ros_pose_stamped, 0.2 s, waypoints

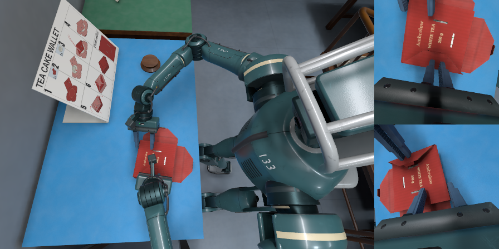R 465 -62 41, 1 65 -76, 99 -12 -9, 50. L 412 60 50, 5 -36 -93, -99 12 -10, 11. Base. Camera 346 161 798, -6 -39 -92, -100 -1 7
right_pose: {position: {x: 0.4653, y: -0.0624, z: 0.0411}, orientation: {x: -0.713, y: -0.609, z: -0.232, w: 0.260}}
right_gripper: {position: 0.0497}
left_pose: {position: {x: 0.4125, y: 0.0598, z: 0.0499}, orientation: {x: 0.647, y: -0.740, z: 0.155, w: 0.099}}
left_gripper: {position: 0.0112}
base: {forward: 0.0000, left: 0.0000, turn_left: 0.000}

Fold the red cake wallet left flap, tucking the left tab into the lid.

right_pose: {position: {x: 0.4641, y: -0.0622, z: 0.0331}, orientation: {x: -0.713, y: -0.612, z: -0.229, w: 0.255}}
right_gripper: {position: 0.0498}
left_pose: {position: {x: 0.4119, y: 0.0633, z: 0.0470}, orientation: {x: 0.647, y: -0.740, z: 0.154, w: 0.099}}
left_gripper: {position: 0.0115}
base: {forward: -0.0001, left: 0.0000, turn_left: 0.000}
